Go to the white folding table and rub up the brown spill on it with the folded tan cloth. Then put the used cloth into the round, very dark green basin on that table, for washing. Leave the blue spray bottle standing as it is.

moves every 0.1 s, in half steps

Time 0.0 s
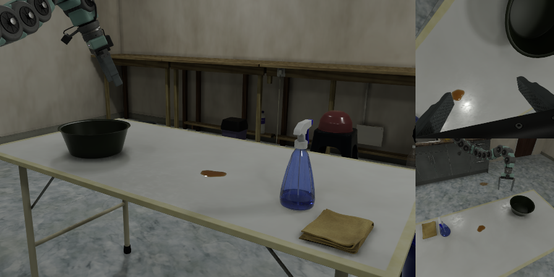C515 R420541581534592517458499591110e381489518

hold
R508506502502504501500
R523514502504512500500
R545526504507522499500
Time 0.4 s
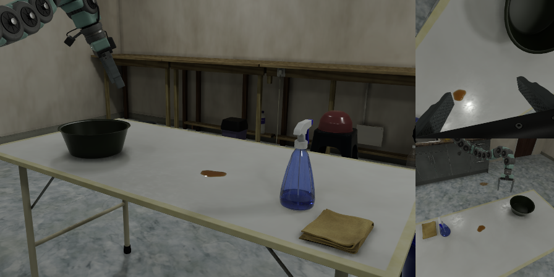C515 R423543581535592517464497593110e382489518

R563536504510532498500
R572542499513536500500
R574540498513538500500
R574540494513538500500
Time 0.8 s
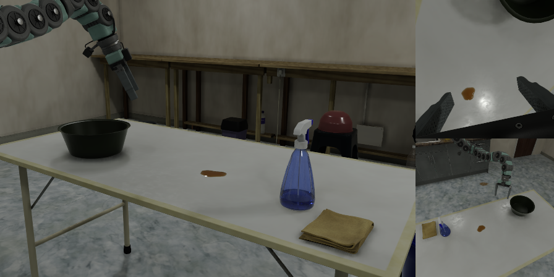C515 R437552582539591514489489599110e388492520

R574536494516538499500
R571534488516536499500e543530494
R570534483515536501500e556544490
R571534481515536501500e564552487
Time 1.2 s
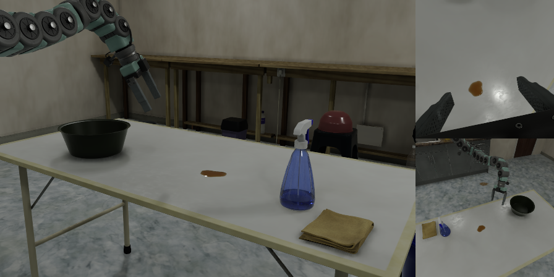C515 R452559579543590513516478596110e397498520

R567534481517536502500e559544484
R568534475517536502500e555538482
R567532472517536502500e553534479
R566530470518536500500e553538474
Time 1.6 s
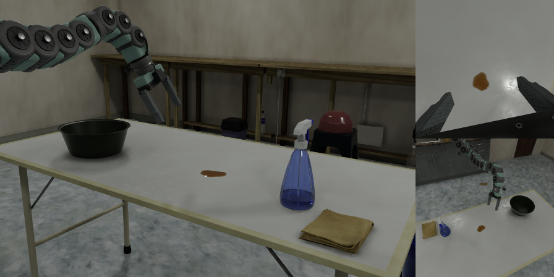C515 R467566574545588512541468585110e409506517

R564530469518536500500e559544471
R562530464518536500500e562548464
R560532458518534500500e555540460
R559528457518534500500e553536455
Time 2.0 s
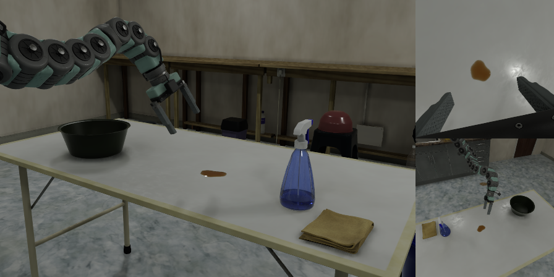C515 R480572567548587511561457567110e420515510

R558528455520534501500e559538453
R557526452520534501500e556536449
R551526449520534501500e555538447
R550522448521534502500
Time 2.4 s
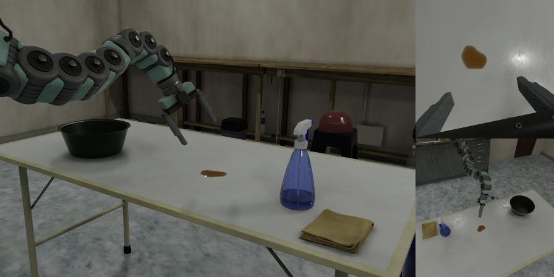C515 R491577557551585511575450543110e432523500

R551520445522532500500
R548518443522532500500
R546516442521532502500
R545516440521534502500
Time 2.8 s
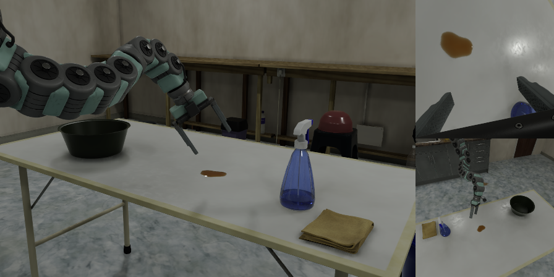C515 R502581544553584512583446515110e442528486

R542512441521534502500
R540514437521532502500
R542510436521532502500
R541506433522532500500
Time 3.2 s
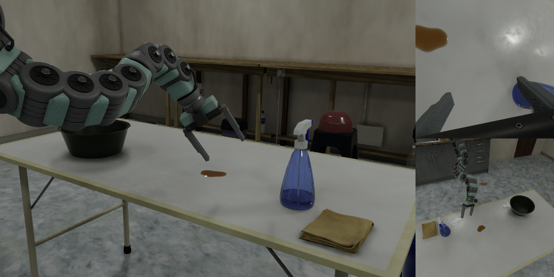C515 R510583531555583512583446486110e450531473

R540508433521532502466
R540506431523532502500
R542502432523532502500
R540504426521534502500
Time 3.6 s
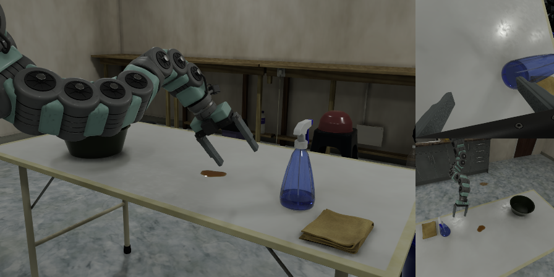C515 R519584517557581512577452458103e456534459

R539504425521532502500
R540504426521532502500
R545502422521532502500
R544502424524532501500
